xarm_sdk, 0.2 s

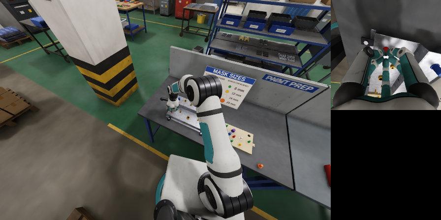R 593 280 70, 0 -4 -100, 56 -83 3, 12, tips 0 -15 146, 15 -5 146, 8 11 146, -8 10 147, -13 -4 147. Base. Camera 15 207 865, 57 14 -81, 24 -97 0
arm.set_servo_cartesian([592.8, 280.0, 70.4, 178.2, 1.0, 34.1])
arm.set_gripper_position(65)
arm.move_thumb(0.0, -15.2, 146.2)
arm.move_index(14.7, -4.8, 146.1)
arm.move_middle(8.4, 11.4, 146.1)
arm.move_ring(-7.6, 10.3, 147.3)
arm.move_little(-13.2, -3.9, 147.2)
base.move(0.0, 0.0, 0.0)

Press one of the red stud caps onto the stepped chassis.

arm.set_servo_cartesian([584.0, 253.2, 97.2, 178.0, -2.5, 33.1])
arm.set_gripper_position(105)
arm.move_thumb(0.0, -17.2, 146.2)
arm.move_index(16.7, -5.8, 146.1)
arm.move_middle(9.3, 13.4, 146.1)
arm.move_ring(-9.5, 13.3, 146.3)
arm.move_little(-16.2, -4.9, 146.2)
